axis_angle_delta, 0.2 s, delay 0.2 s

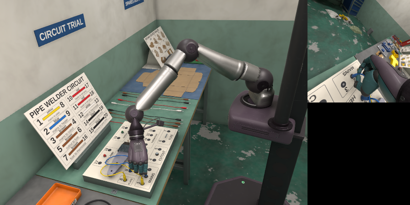R 380 499 851, 0 0 -100, -58 81 0, 0, tips 18 35 106, 19 53 108, 6 43 74, -10 40 66, -21 39 59. Base. Camera -59 1083 1591, 46 -73 -50, -86 -50 -7

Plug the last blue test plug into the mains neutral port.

position: -0.2 -0.1 -0.8; thumb: 0.2 1.3 -0.7; index: 0.3 -1.2 -0.8; middle: 0.0 0.0 -0.5; ring: 0.0 0.0 -0.5; little: 0.0 0.0 -0.3
base: 0.0 0.0 0.0
